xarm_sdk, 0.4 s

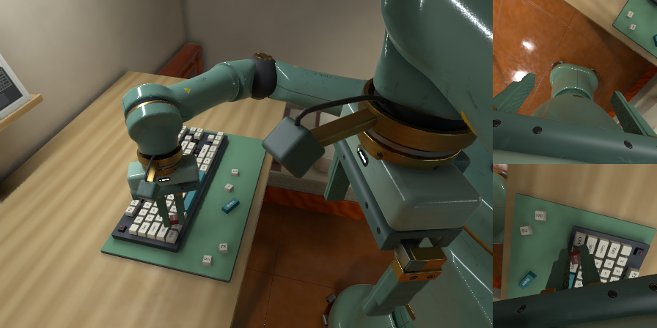R 628 -123 74, -3 17 -99, 99 16 0, 16. L 411 76 292, 0 0 -100, 0 -100 0, 110. Base. Camera 533 227 537, -8 -72 -69, -100 8 3
right.set_servo_cartesian([628.3, -123.1, 73.5, -179.8, -9.7, 99.4])
right.set_gripper_position(123)
left.set_servo_cartesian([411.4, 75.9, 292.4, -180.0, 0.1, 0.0])
left.set_gripper_position(850)
base.move(0.0, 0.0, 0.0)

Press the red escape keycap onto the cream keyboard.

right.set_servo_cartesian([725.2, -131.3, 66.6, -180.4, -9.7, 76.0])
right.set_gripper_position(103)
left.set_servo_cartesian([411.3, 75.8, 292.5, -180.0, 0.0, 0.0])
base.move(0.2, -0.1, 0.0)
